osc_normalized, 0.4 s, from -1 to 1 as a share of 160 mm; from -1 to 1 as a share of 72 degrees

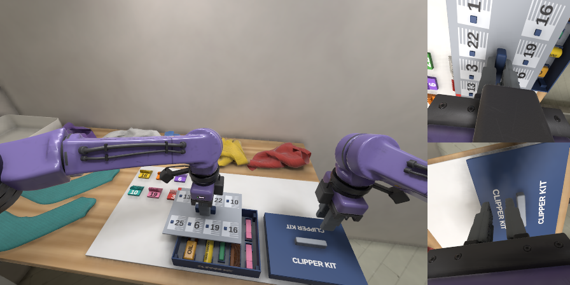R 380 -299 92, 0 0 -100, -98 20 0, 23. L 444 -3 76, 0 0 -100, -98 19 0, 13. Base. Camera 138 -6 521, 80 -5 -59, -6 -100 0

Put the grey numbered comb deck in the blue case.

[0.000, 0.000, 0.000, 0.000, 0.000, 0.000, 0.52, -0.249, -0.161, -0.001, 0.013, -0.023, 0.002, 0.81, 0.000, 0.000, 0.000]
